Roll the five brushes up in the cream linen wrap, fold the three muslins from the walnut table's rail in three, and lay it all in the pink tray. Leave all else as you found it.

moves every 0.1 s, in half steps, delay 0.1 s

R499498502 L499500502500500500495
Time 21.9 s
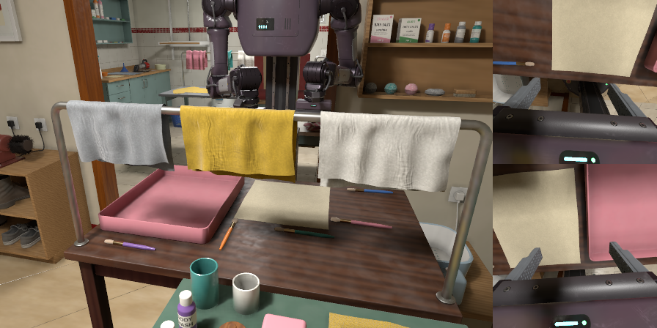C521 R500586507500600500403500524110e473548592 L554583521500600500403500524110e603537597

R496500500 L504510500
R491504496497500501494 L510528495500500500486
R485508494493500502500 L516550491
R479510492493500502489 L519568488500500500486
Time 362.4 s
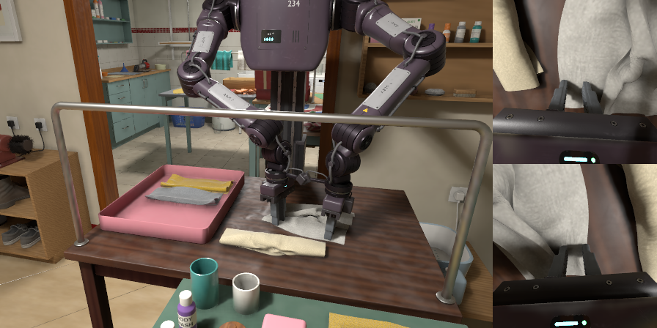C521 R522630465505600495438500421020e461530505 L555630446493600503542500591019e610511470

hold
hold
R497506503500500500496 L501502503500500500496
hold
R497504503 L500504504
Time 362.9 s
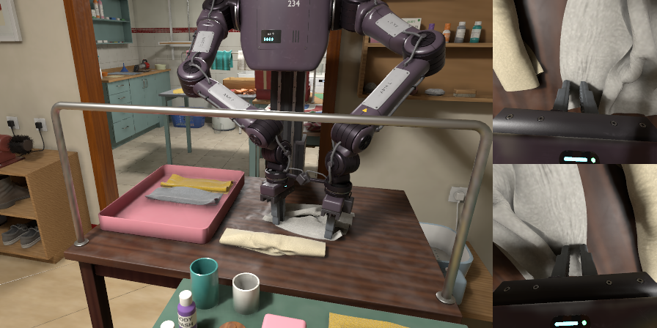C521 R522630465505600495438499421016e461530505 L555630446494600503542500591015e610512470

hold
R497504503500500500495 L500504504500500500496
hold
hold
hold
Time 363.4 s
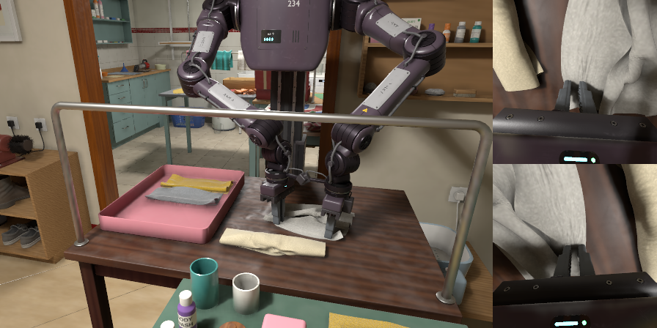C521 R522630465505600495438499421012e461530505 L555630446494600502542501591012e610512470

R497506503500502500497 L501502503503500499497
L501504503503500499497
R497504503 L501504503500500500497
hold
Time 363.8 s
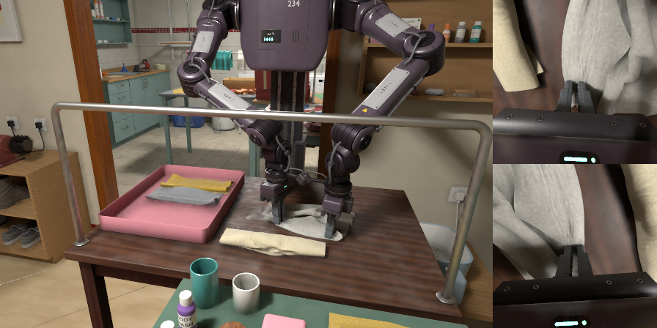C521 R522630465505600495438499422008e461530505 L555630446494600503542500591003e610512470

R497504503500500500497 L500504504500500500504
hold
R496506505500500500505
hold
R496504505500500500497 L501504503501500498497
hold
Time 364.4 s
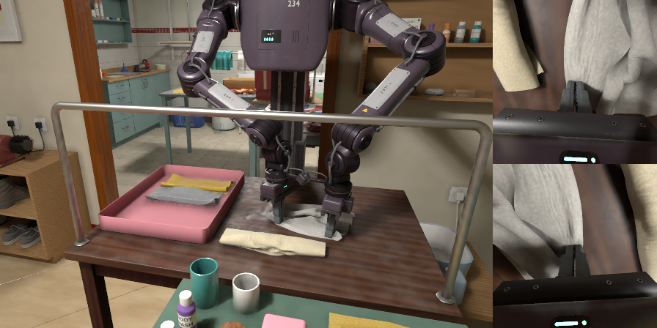C521 R522630465505600495438499422003e461530505 L555630446494600503542500591003e610512470

R497506503501500498497 L501504503500500500500
hold
hold
R497504503
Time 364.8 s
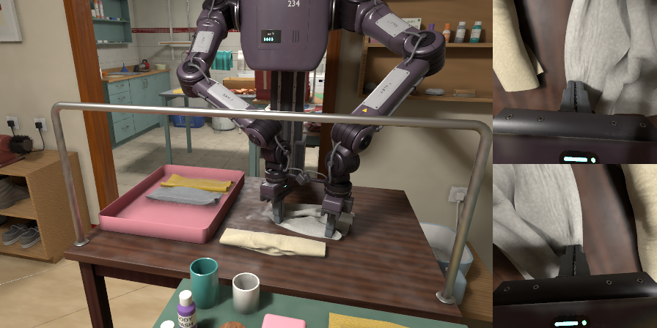C521 R522630465506600495438500421002e460530506 L555630446494600503542500591002e610512470

hold
hold
R497506503
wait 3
R497488503501496503500 L502488505
R495468502501492503500 L502470505500498500500
R496446499500488500500 L502446505500496500500
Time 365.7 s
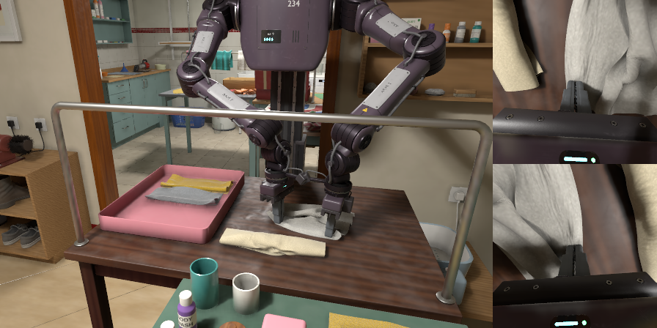C521 R522629465505600496439500421002e460530505 L555629447494600503542500591002e611511470

R496430500499484502500 L501430509498494499500
R493420497497480503500 L500418511496492500500
R493416495495478502500 L502416511496490500500
R492414493495476502500e482446474 L500416511495488502500e530460505
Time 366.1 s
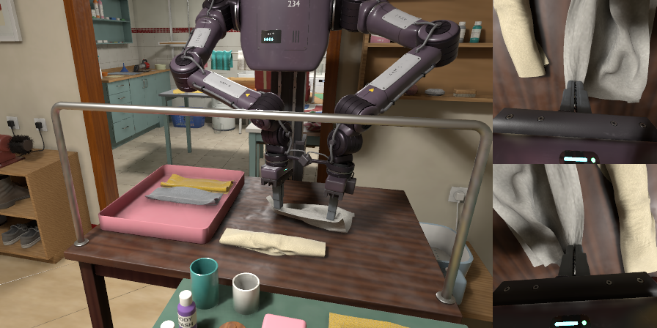C521 R521614464505600495449498414002e456524503 L555614448493600501538502592002e618504471

R491416490494474504500e484420462 L499416513493488502500
R489416489492474503500e487406461 L498416512493488502500
R490414492492478503500e487402467 L496416509490490503500
R488414493490484505500e488396474 L492414505490492503500
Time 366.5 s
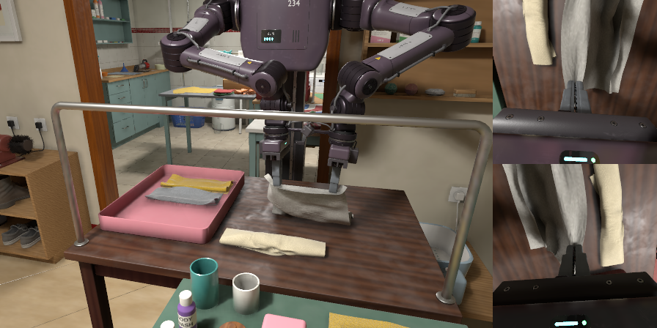C521 R520596461504599490467492406002e451508496 L555596450491599495529507595002e626496473

R486414492490488505500e492394482 L489414502490494503500
R486414492490492505500e491402490 L486416497489496502500
R483416494488498504500 L485416494487498501500
R481416493488500504500e492420505 L481416493486500503500
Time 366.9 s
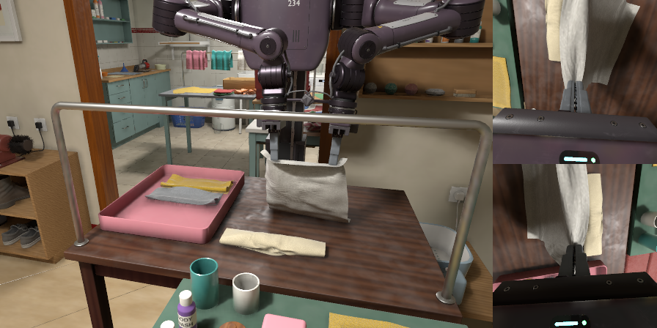C521 R517576459502598482476483404002e449486492 L553577450489598486524516596002e630489475

R480416490488500504500e494404511 L478416492488500504500e494452493
R476418489486500503500e489420517 L476418489486500503500e485436490
R471422487486500503500e484430524 L471420487484500503500e480432490
R464422482483500504500e482432530 L463422484484500503500e475432488
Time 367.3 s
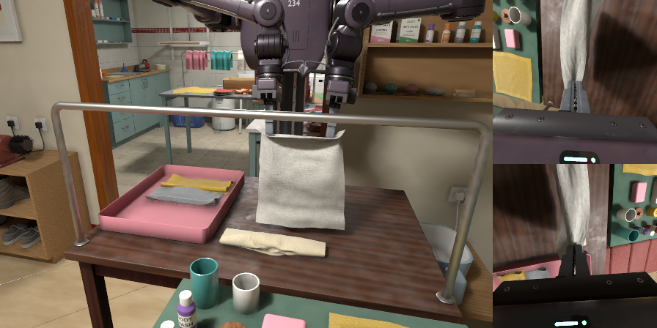C521 R513558456500596473477473407002e446468495 L549558447487596476524527593002e629478474

R460424483483500504500e475444531 L458424482484500503500e469434492
R457426479483500504500 L455426479483500504500e466440494
R453426478481500506500e473454537 L455428479481500506500e467442498
R453428476481500506500e477448543 L453428478481500506500e465448497
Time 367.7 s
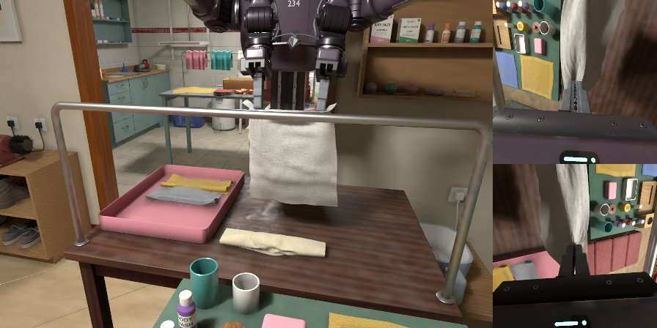C521 R504541452497592461478461411002e441455502 L540541443484592464523539589002e623464472

R453428476481500506500e475460544 L453428478481500504500e463458495
R452430475481500506500e470476540 L452430473481500504500e460456500
R450434473481500506500e469484537 L449432470479500505500e458450503
R448436468479500505500e469488537 L446436469479500505500e456460503
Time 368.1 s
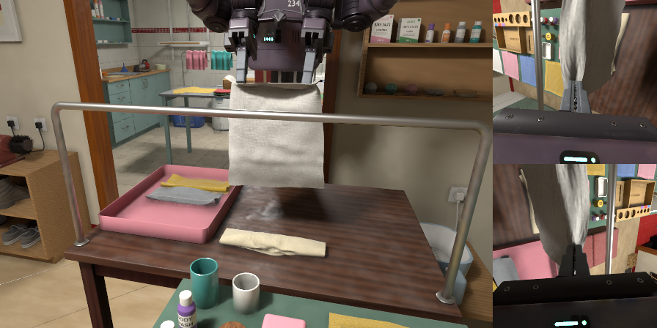C521 R494525446493585448480448417002e435445512 L530526437481585451521552583002e615452473

R446438467479500505500 L446440469479500505500e458472499
R454446470481500504500 L453448472481500506500
R462456475485500505500 L462456477485500505500
R474470484490500505500 L474468484490500503500
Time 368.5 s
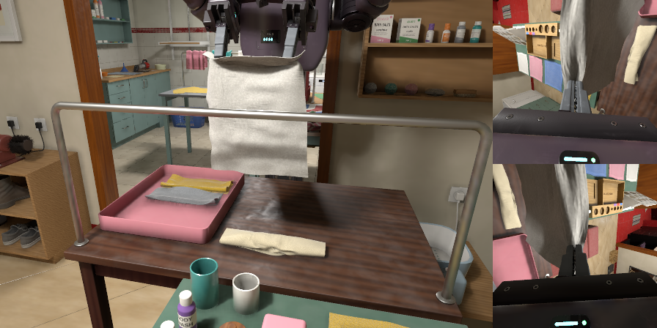C521 R483512438491576436482435426002e428443520 L518513429478576439519565574002e606445473

R485478490493500502500 L485478488493500502500
R493488495496500500500 L493488495495500502500
hold
hold
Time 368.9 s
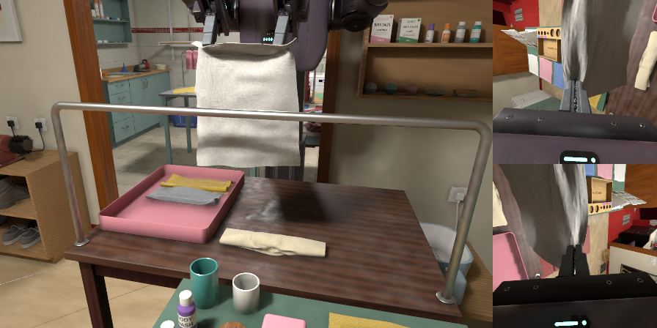C521 R478507435490572431483431430002e425444523 L514508426477572435518569570002e602443473

hold
hold
hold
R503498503 L503500503
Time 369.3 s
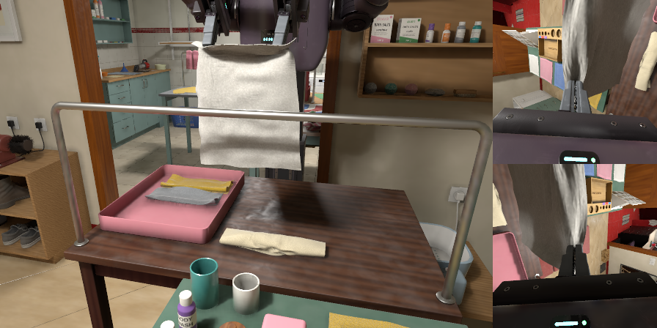C521 R478507435490572431483431430002e425444523 L514508426476572435517569570002e602443473

R506500502 L506500502
hold
hold
hold
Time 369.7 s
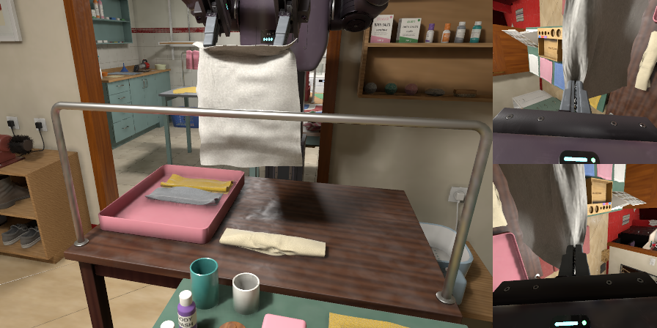C521 R479507435490572431483431430002e426444523 L514508426476572435517569570002e603444473

hold
hold
hold
hold
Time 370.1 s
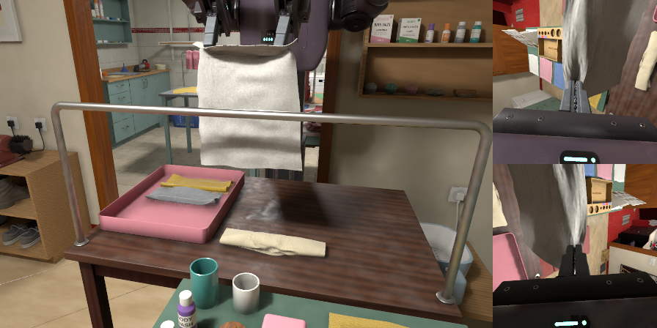C521 R479507435490572431483431430002e426444523 L514508426476572435517569570002e603444473

hold
hold
hold
hold
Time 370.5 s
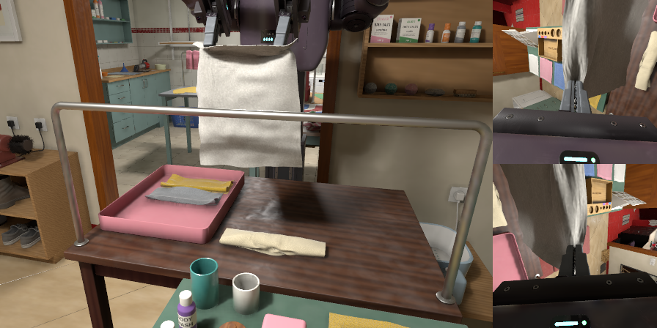C521 R479507435490572431483431430002e426444523 L514508426476572435517569570002e603444473

hold
hold
hold
hold
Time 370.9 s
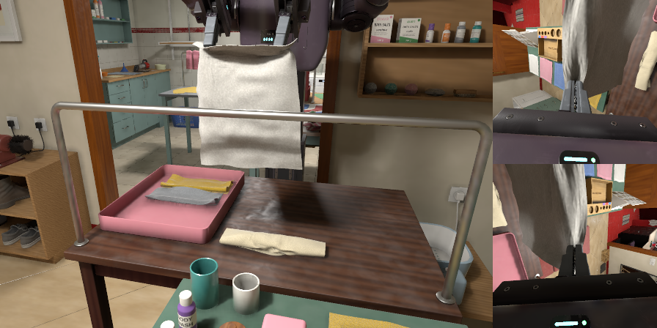C521 R479507435490572431483431430002e426444523 L514508426476572435517569570002e603444473

R497494492 L498496493498500499500
R492490482497500501500 L496494481
R490488470496500500500 L492494469497500501500
R487486461 L490494460496500500500
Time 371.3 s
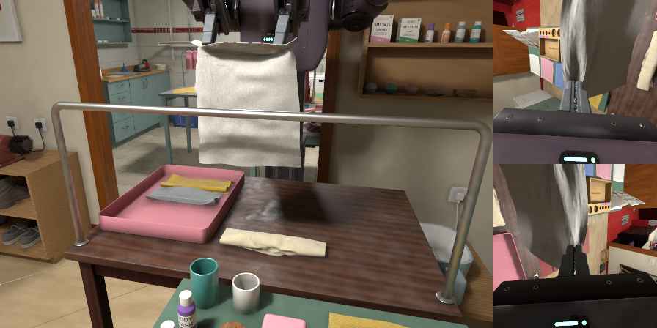C521 R478506433490572431483430430002e426444522 L514507424477572434518570570002e602444473

R485490454e509502486 L489496455
R486496452498500499500e512504481 L488498453
R487500450e513508477 L490502453
R487506450 L490504453
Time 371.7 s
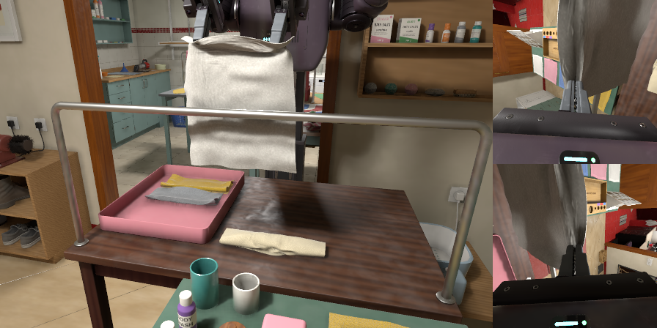C521 R475505422490571430483430431002e427444520 L511507414477571433518571569002e599445471

R488512453500500500500 L489510455502500501500e478512490
R489518455503502499500 L491516456e476510491
R489520455503502499500 L490520458503500499500
R490524458504500500500 L491524460504500500500
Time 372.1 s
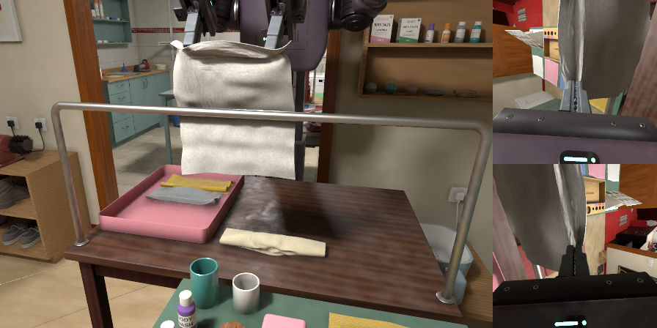C521 R472508411490572431482430430002e430447514 L508510403477571434518570569002e595447469

R491530460504500500500 L493528463504500500500
R492536465504500500500 L493534467505500498500
R492540469505500498500 L494536472505500498500
R491544473507500498500 L494540476507500498500
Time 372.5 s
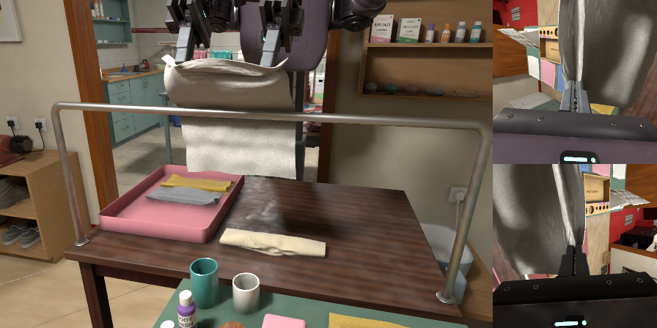C521 R469515401490574434482433428002e434451508 L506516394477575437519566572002e590452466

R495548479509500499500 L495544479509500499500
R497550484510500497500e526524471 L497546484509500499500
R497552490510500497500 L499550491510500497500
R500552496510500497500 L500550496510500497500
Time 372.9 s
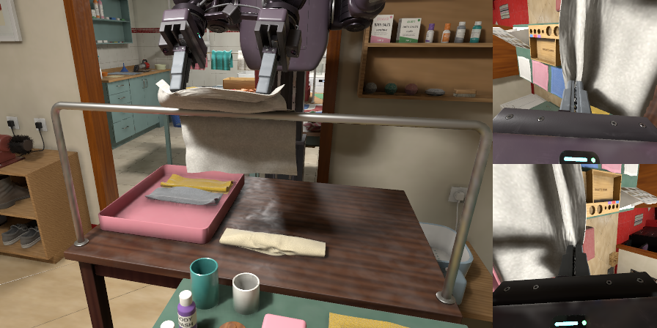C521 R468526395492579439480439423002e438456503 L505527388478579442520561577002e585458464

R500546500510500497500 L500542500510500497500
R500536504507500498500 L501534503507500498500
R500526506507500498500 L502526505507500498500
R500518504504500500510 L502516505504500500510
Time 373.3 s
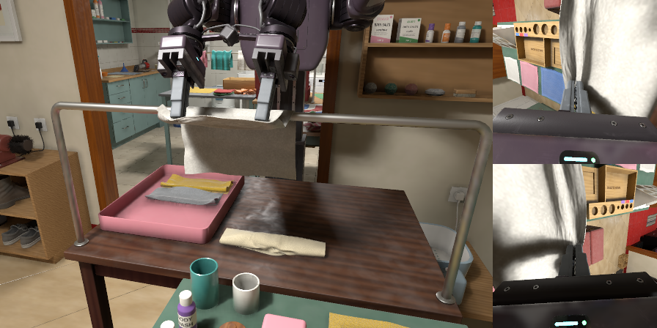C521 R468537394493583445480445419002e441461499 L504537387480583448521555581002e581463462

R501508503502500501507 L503508503503500499507
R503502503500500500514 L503502503501500498514
L503500503500500500500
R500500504
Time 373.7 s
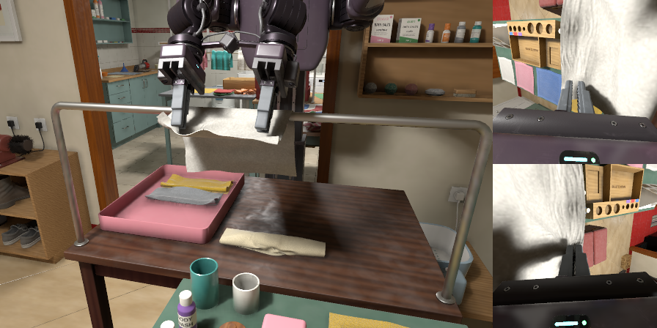C521 R468540394494584447479447418006e442463498 L504539387481585450521553582007e579464462

hold
hold
hold
hold
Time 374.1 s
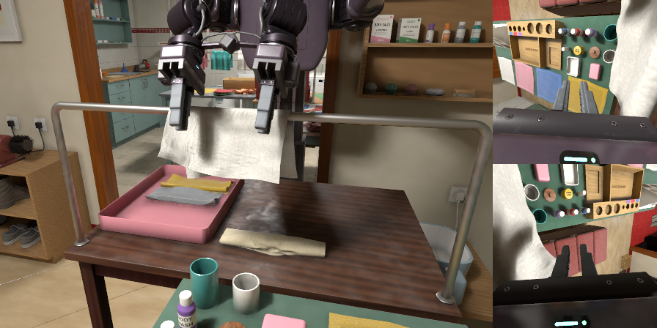C521 R468540394494584447479447418016e441463498 L504540387480585450521553582016e580464462

R501496503 L500496504
R501492503 L500492504
R500486504500500500503 L502486505
R501480509500500500504 L504482506500500500504e492490503
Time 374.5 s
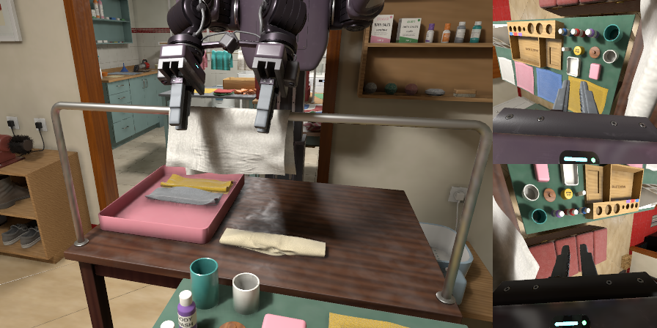C521 R468539394494584447479447418016e441463498 L504539387480585450521553582016e580464462

R503470516 L506470513
R504456523500500500503 L507454522500500500506
R504436529e499464515 L511434528
R504426529 L513428528
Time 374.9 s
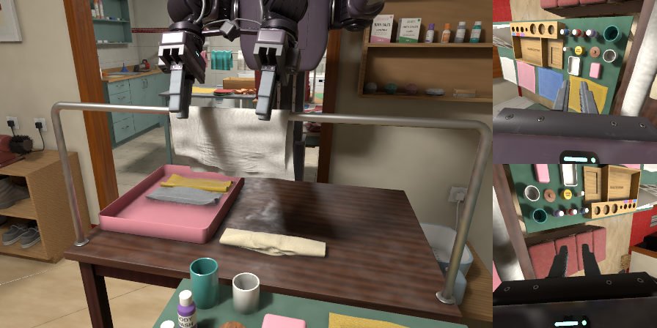C521 R468533397494584447479447418022e440459500 L505532389480585450521553582019e582459463

R503450520 L509452521
hold
hold
L499502497
